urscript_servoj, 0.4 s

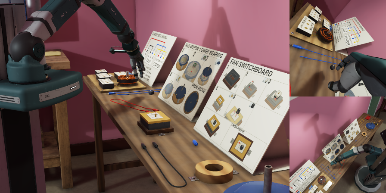R joints -86 49 82 12 -13, 96 682 111, 14 0 -99, -12 99 -1, 27, tips 15 18 124, 15 76 125, 6 44 74. Torso joints 628. Base. Camera 1061 -999 509, -47 85 -25, 88 48 -3
servoj([-1.5082, 0.8542, 1.4366, 0.2068, -0.2299])
rq_move(183)
set_thumb([0.015, 0.018, 0.124])
set_index([0.015, 0.076, 0.125])
set_middle([0.006, 0.044, 0.074])
set_torso([0.628])
set_base([0.000, 0.000, 0.0000])

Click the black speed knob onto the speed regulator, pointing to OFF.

servoj([-1.4843, 1.1684, 0.8812, 0.4360, -0.2350])
set_middle([0.006, 0.043, 0.075])
set_base([0.000, 0.000, 0.0003])
